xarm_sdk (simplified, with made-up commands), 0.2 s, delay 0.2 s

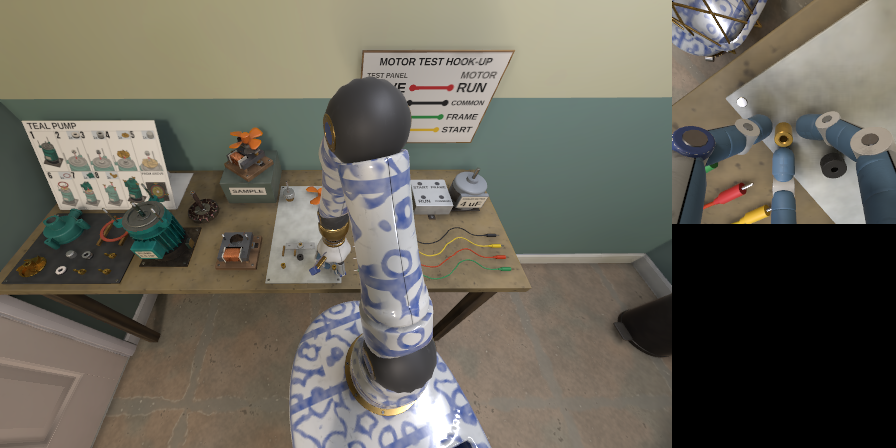R 371 -8 822, 0 0 -100, 99 11 0, 22, tips 0 -19 147, 17 9 147, -16 9 146. Camera 9 125 1549, 56 -21 -80, -36 -93 0
arm.set_servo_cartesian([371.4, -7.5, 822.2, 179.9, 0.1, 96.1])
arm.set_gripper_position(131)
arm.move_thumb(0.0, -18.9, 146.7)
arm.move_index(16.7, 9.5, 146.5)
arm.move_middle(-16.5, 9.2, 146.1)

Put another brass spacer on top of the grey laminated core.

arm.set_servo_cartesian([371.4, -7.6, 822.3, 179.8, 0.1, 96.1])
arm.set_gripper_position(60)
arm.move_thumb(0.0, -12.4, 146.8)
arm.move_index(12.7, 7.5, 146.5)
arm.move_middle(-12.5, 7.2, 146.1)
